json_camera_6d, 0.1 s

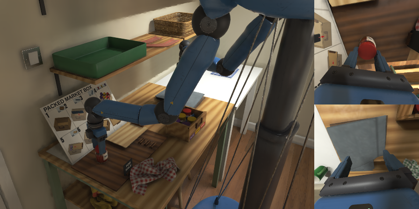R 169 -157 1607, -1 88 48, -46 43 -78, 94. L -268 201 1147, 0 88 48, 66 37 -66, 49. Base. Camera 815, 0 -88 -48
{"right": {"position": [0.169, -0.157, 1.607], "rotation": [0.890, 0.224, -0.396, -0.456, 0.428, -0.780], "gripper": 0.094}, "left": {"position": [-0.268, 0.201, 1.147], "rotation": [0.754, -0.314, 0.577, 0.657, 0.365, -0.660], "gripper": 0.049}, "base": [0.000, 0.000, 0.000]}

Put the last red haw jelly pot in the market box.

{"right": {"position": [0.169, -0.157, 1.607], "rotation": [0.890, 0.224, -0.396, -0.455, 0.428, -0.781], "gripper": 0.094}, "left": {"position": [-0.268, 0.198, 1.146], "rotation": [0.754, -0.315, 0.576, 0.657, 0.366, -0.659], "gripper": 0.039}, "base": [0.000, 0.000, 0.000]}
